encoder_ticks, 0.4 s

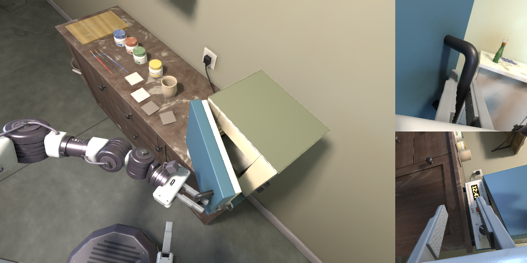R joints -52 27 -15 111 26 28 108, 273 -266 20, 99 12 -5, 5 1 100, 50. L joints 60 -5 -92 85 -8 19 -121, 311 -360 230, -36 -93 1, -93 36 1, 14. Torso joints 742. Camera 199 -294 798, 51 1 -86, 19 -98 11
1455,2358,1877,3316,2348,2365,3282,50,2732,1994,996,3009,1958,2264,672,14,742

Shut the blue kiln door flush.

1455,2358,1877,3318,2347,2362,3280,50,2733,1874,1003,2834,1966,2287,671,0,741
